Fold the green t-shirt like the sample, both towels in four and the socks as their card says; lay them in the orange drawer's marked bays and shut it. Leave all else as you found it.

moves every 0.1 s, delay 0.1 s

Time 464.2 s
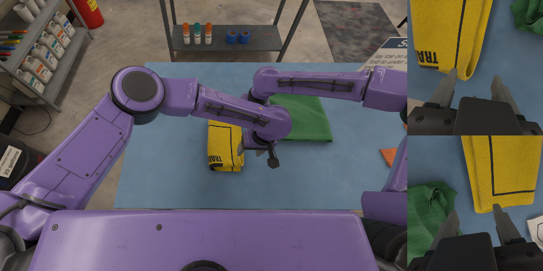C562 R543654348490599500401490500060e605562299 L542654312490599500599510500060e469568308 E500563

R497500501 B500500548
B500500535
B500500516
R503500498 L503499498
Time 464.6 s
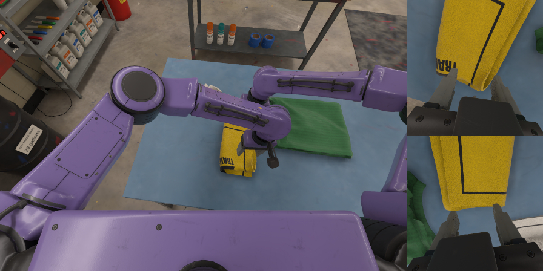C563 R543654348490600500400490500060e606562299 L542654312490600500600510501060e471568307 E500563

hold
hold
hold
hold
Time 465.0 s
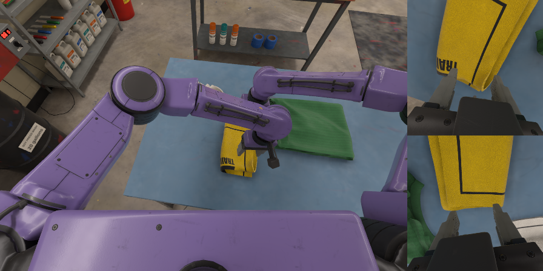C562 R543654348490599500401490500060e605562299 L542654312490599500599510501060e469568308 E500563

L499500500
R501499500
hold
hold
